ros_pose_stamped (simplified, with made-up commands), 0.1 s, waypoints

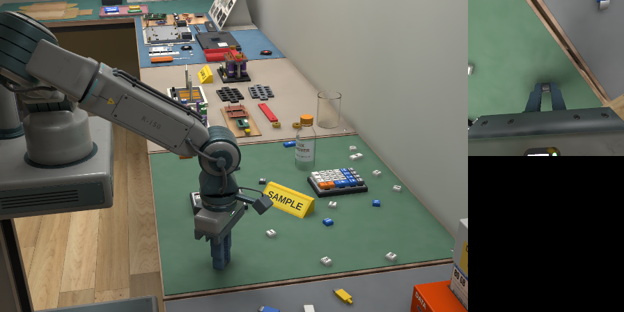R 371 -387 14, 0 0 -100, -58 -81 0, 16. Base. Camera 249 -1245 652, 15 88 -44, 98 -18 -2
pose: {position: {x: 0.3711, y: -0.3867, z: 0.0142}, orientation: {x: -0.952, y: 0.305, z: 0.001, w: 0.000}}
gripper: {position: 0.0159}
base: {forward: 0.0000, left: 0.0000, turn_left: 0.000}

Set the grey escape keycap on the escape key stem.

pose: {position: {x: 0.3711, y: -0.3868, z: 0.0171}, orientation: {x: -0.953, y: 0.302, z: 0.005, w: 0.000}}
gripper: {position: 0.0109}
base: {forward: 0.0006, left: 0.0000, turn_left: 0.000}
